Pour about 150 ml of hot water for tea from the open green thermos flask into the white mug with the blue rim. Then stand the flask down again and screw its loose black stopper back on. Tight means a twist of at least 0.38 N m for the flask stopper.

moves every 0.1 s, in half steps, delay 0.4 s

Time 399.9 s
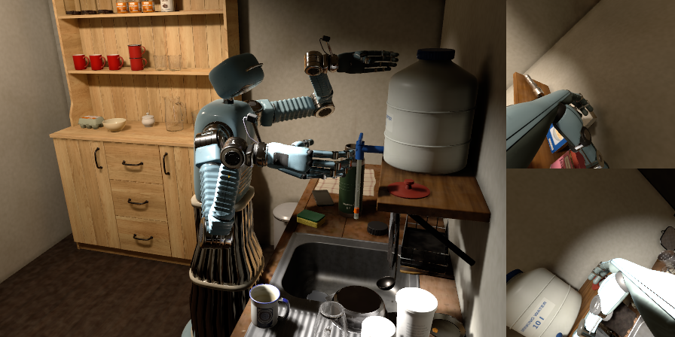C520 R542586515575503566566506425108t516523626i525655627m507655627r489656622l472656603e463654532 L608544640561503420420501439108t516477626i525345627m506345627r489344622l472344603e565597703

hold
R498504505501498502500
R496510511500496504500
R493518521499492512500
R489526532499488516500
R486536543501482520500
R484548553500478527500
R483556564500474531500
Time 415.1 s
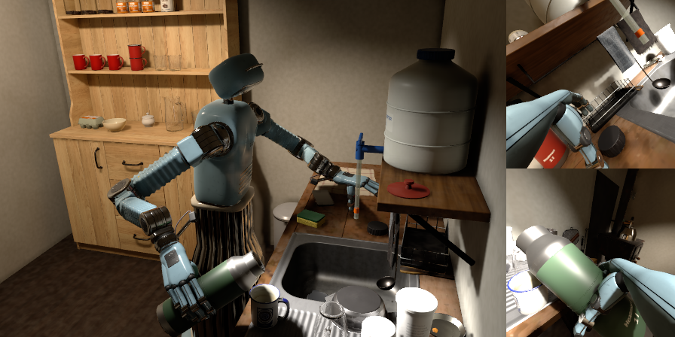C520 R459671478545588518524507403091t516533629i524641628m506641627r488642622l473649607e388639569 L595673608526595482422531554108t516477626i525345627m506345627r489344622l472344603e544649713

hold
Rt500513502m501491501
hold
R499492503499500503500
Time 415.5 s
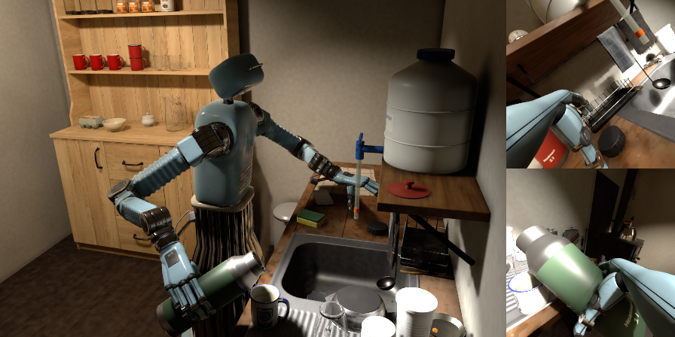C520 R460671479545587518524507403091t516533629i524641628m506641627r488642622l473649607e387639570 L595673608526595482422531554108t516477626i525345627m506345627r489344622l472344603e544649713

R499492503500502504500
R498492505498502505500
R496492511498504510500
R496490515497506513500
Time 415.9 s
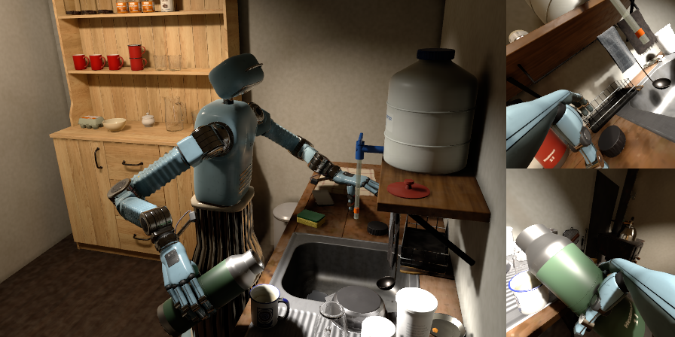C520 R460671479545588518524507403088t516535630i525640628m507640628r488641622l473649607e387639570 L595673608526595482422531554108t516477626i525345627m506345627r489344622l472344603e544649713

R496490515496508515500t501512501r500496500
R495490516496510520500
R495490518498510519500
R497488517497508517500
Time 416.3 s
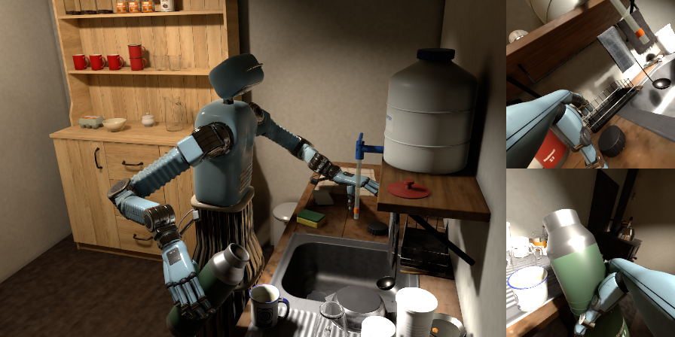C520 R459672480541590516521508403088t516535630i525640628m507640628r488639622l473649607e387639570 L595673608526595482422531554108t516477626i525345627m506345627r489344622l472344603e544649713

R496486515499508516500
R497486513501508515500
R499486512500506513500
R499486512499504512500
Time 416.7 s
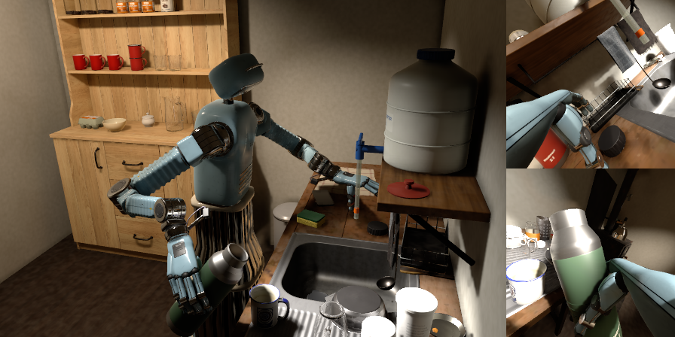C520 R458671483529595511512508401089t515534629i525640628m507640629r488638622l473649607e387639570 L595673608526595482422531554108t516477626i525345627m506345627r489344622l472344603e544649713

R497486508501504511500
R497486504500502509500
R499486503499500507500i499485501m499490499r501497501
hold
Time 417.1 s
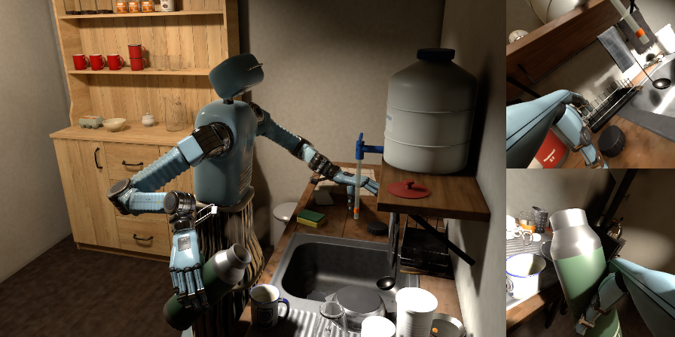C520 R457670486520597510506509401089t516534629i525640628m507640629r488638622l473649607e388638567 L595673608526595482422531554108t516477626i525345627m506345627r489344622l472344603e544649713

R499488503500500504500
hold
hold
hold
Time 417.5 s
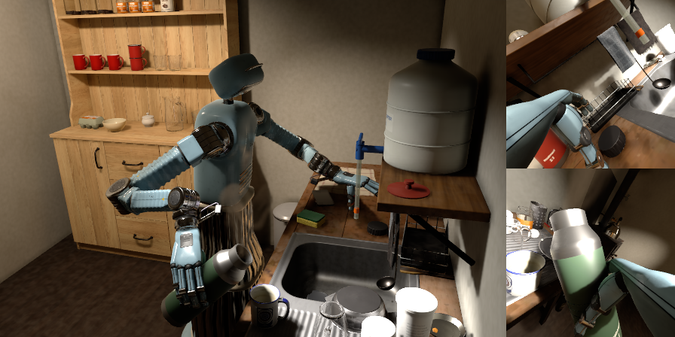C520 R457669486516598510504509400089t516534629i525640628m507640629r489638622l473649607e388636566 L595673608526595482422531554108t516477626i525345627m506345627r489344622l472344603e544649713

R501488502 L506506499503500505500t500495500i500505500m500505500r500505500l500503502
R501486502499498498500 L513514494507500510500
R502484504499496494500 L522524485512500516500t500495500i500505500m500505500r500505500l500503502
R500482504497496490500 L528532480515500522500t500496501i500505500m500505500r500505500l500504501
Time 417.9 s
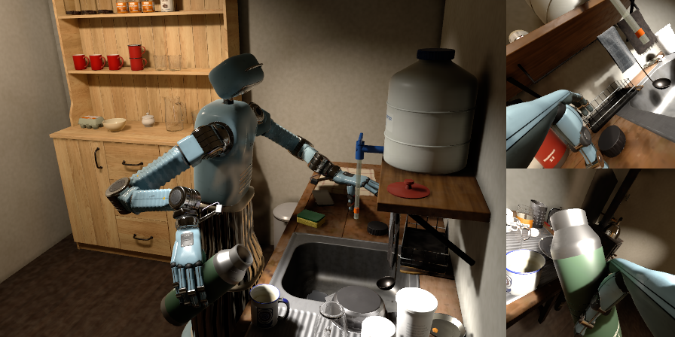C520 R457669486515598510504509401089t516534629i525640628m507640628r489638623l473649607e388636565 L595673608526595482422531554108t516477626i525345627m506345627r489344622l472344603e544649713

R501478506496496488500 L532534475517500525500t500496502
R501474506496494487500e489496523 L530536476516500523500i500501500m500501500r500503500
R502472508495492485500e487496529 L523534484511500517500t500493501i500504501m500503501
R502470508496492482500e488500530 L513534491505500511500t500499501i500501500m500501500
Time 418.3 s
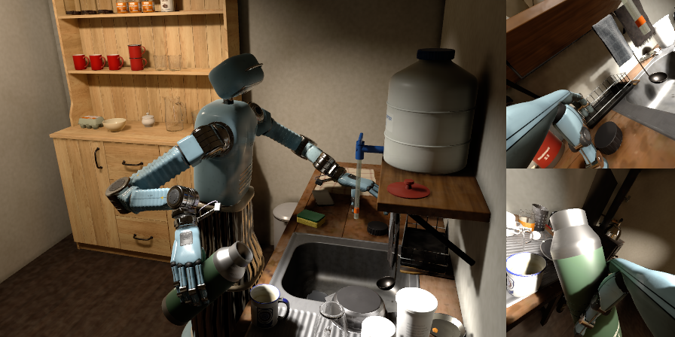C520 R457668486519598509507508401089t516534629i525640628m506640628r489638623l473649607e387636567 L599678605514598490419517556103t516471627i525352627m506351627r489351622l472349606e549646707

R502468508495492480500e489504532 L505532497503500505500t500499501i500501500
R502468508495492480500e497514530 L501528502t500502499
R503470510496490482500t502513501m500491499r500498500e505526529 L499522503t500501499i500499500
R506472513496490482500e503518525 L499514503t500497498i500505500m500506500r500506500l500506500
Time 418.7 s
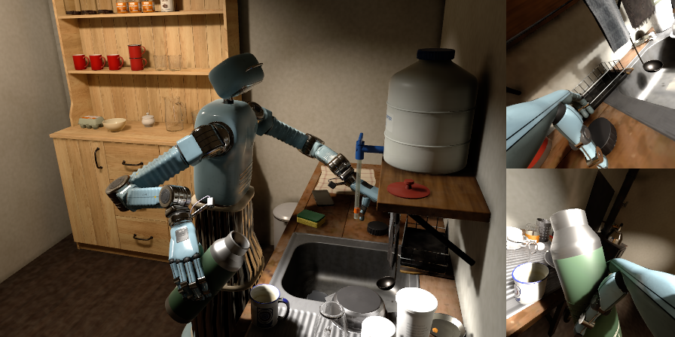C520 R458664487529595507512504401089t516534629i525640628m506640628r489638623l473649607e386637572 L603685601501600499418501557095t516466628i525355628m506354628r489353622l472351606e554642699

R512476516497488481500e497504521 Lt500488500i500511500m500512500r500512500l500512500
R517478521500486482500e495500518 L501500502t500488500i500511500m500512500r500512500l500512500
R519480524501486484500e495496513 Lt500491500i500511500m500512500r500512500l500511499
R522482527503484483500e495496512 Lt500501499i500499500m500501500r500505500l500504500
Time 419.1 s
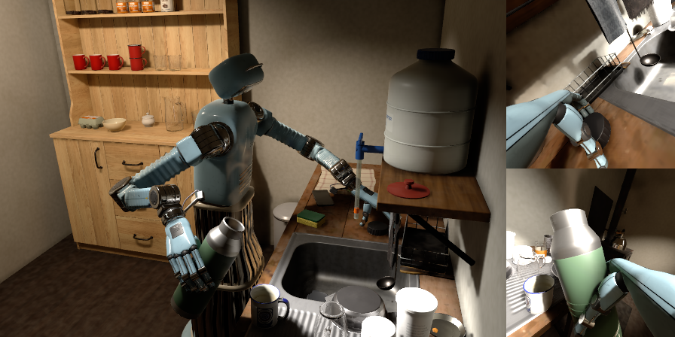C520 R460659489542590507519498402090t516533629i525640628m506640628r489638623l473649607e386640578 L603691601500600500418500557097t516468628i525355628m506354627r489354622l472351606e553644697

R526484530503482483500e495496509 Lt500496500i500503500m500502500
R529486532503482483500e499500507 Lt500490501i499507501m500504500
R530486534504482485500e501504506 Lt500485502i499511501m500506500
R530486534505482484500e504506503 Li499511501m500507500
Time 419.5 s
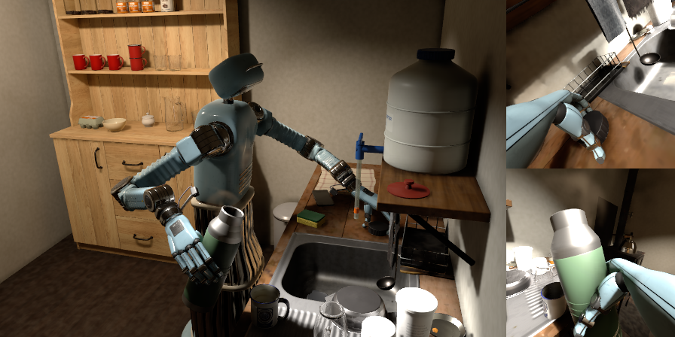C520 R465655494554583513531495405092t516532628i525640628m506641628r488638622l473649607e386641583 L603691601500600500418500557077t516459627i525365627m506365627r489370622l473368606e553645697

R531486531505482484500e505512502 Lt500487501i499513501m500509500r500502500l500502500
R531486531504480485500e506514499
R535488534504480485500e510516497 Lm500510500
R537488535504480485500e513516494
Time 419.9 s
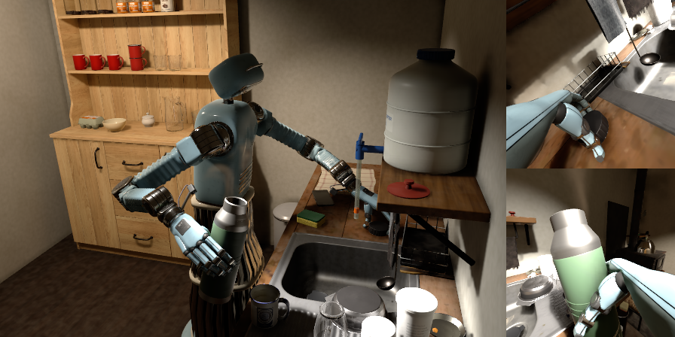C520 R471654501561576522541493409092t516532628i525640628m506641628r488638622l473649607e386642584 L603691601500600500418500557073t516454629i525365628m506364627r489369622l472367606e553645697

R545490536505480487500e513516487 L499494503
R550492538505480491500e513516482 L497488504
R555492540504478494500e514516475 L493476508
R558492540504478494500e516514470 L486466512
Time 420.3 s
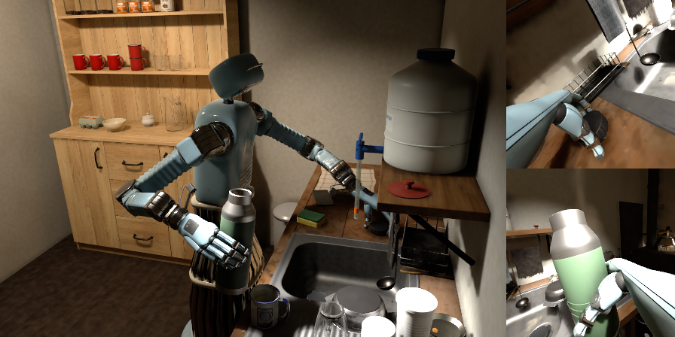C520 R480652509566567535554490417092t516532628i525640628m506641628r488638622l473649607e389647584 L603691601500600500418500557071t516453629i525365628m506365627r489371622l472369606e553645697

R563492542502478495500e518512464 L474456520500498500500
R567492545503478496500e521512461 L467446528500496500500
R569492544503476496500e523512455 L461440535501494502500
R569494544501476497500e526512454 L460436540501490502500
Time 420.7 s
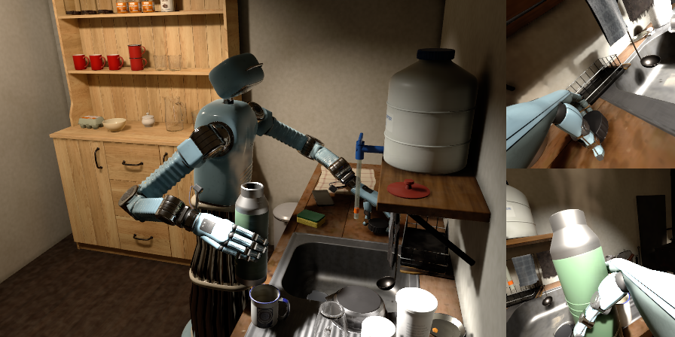C520 R491652517564562546565489425092t516532628i525640628m506641628r488638622l473649607e392650581 L602688602500600500418500557071t516453629i525365628m506365627r489371622l472369606e553644698

R566494543501478497500e531512454 L458432545500488500500
R564494544501478497500e535512454 L458430550500486500500
R562492545501476497500e539512452 L458428550501484502500
R560494544502474499500e540512451 L460428549503482501500
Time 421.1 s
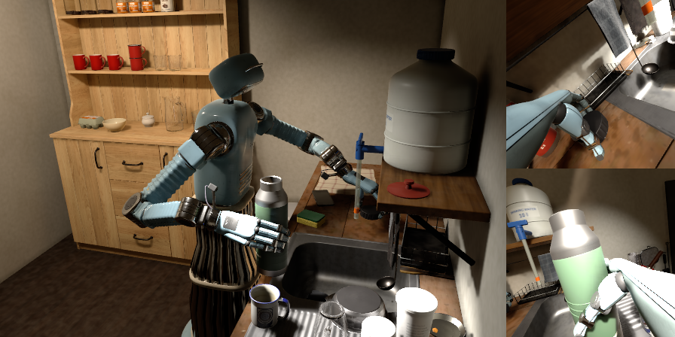C520 R506651527556559558577488437092t516532628i525640628m506641628r488638622l473649607e396653572 L595676608500600500416500554071t516453629i525365628m506365627r489371622l472369606e554640704

R555494544502474499500e543508452 L464436545503484501500
R553494548499474498500e545506455 L469446537501488502500
R551492548499474498500e548506456 L478460529501490502500
R548492548500472500500e551506455 L485476519
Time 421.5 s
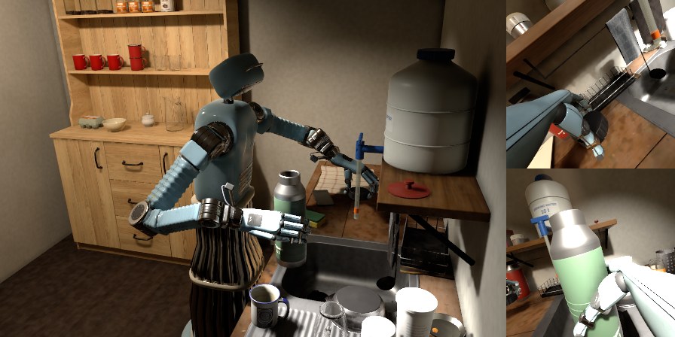C520 R520651537546557568587488452092t516532628i525640628m506641628r488638622l473649607e404656562 L586661618500600499410501544071t516453629i525365628m506365627r489371622l472369606e554636710

R542492544500474500500e549504460 L493488508
R537494539500478500500e547502468 L497494504
R532494533500482500500e540502473
R526492525499486498500e534502479 L498498501500498500500
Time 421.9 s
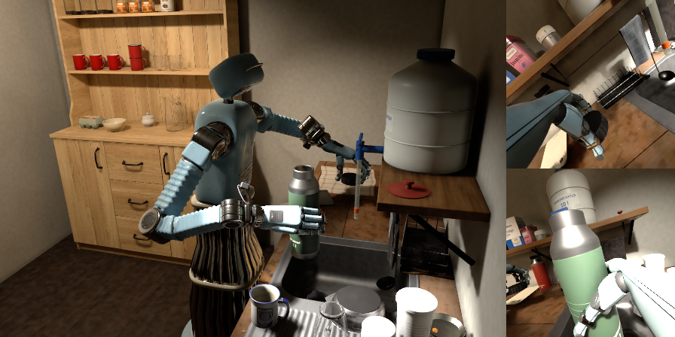C520 R532651549529557577596488474092t516532628i525640628m506641628r488638622l473649607e418658550 L580650626500600500406500535071t516453629i525365628m506365627r489371622l472369606e556630711

R518492518499490498500e524502486
R511492513498492501500e515502490
Re506500495
R500494500499500498500
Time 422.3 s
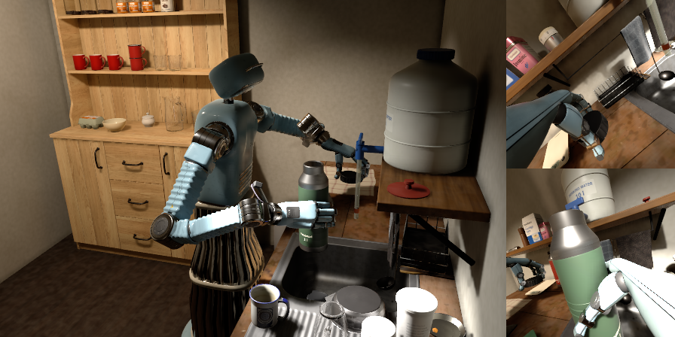C520 R539651557517556581598488488092t516532628i525640628m506641628r488638622l473649607e427659544 L580650626500600500406500535071t516453629i525365628m506365627r489371622l472369606e556630710

hold
hold
L499500503
hold
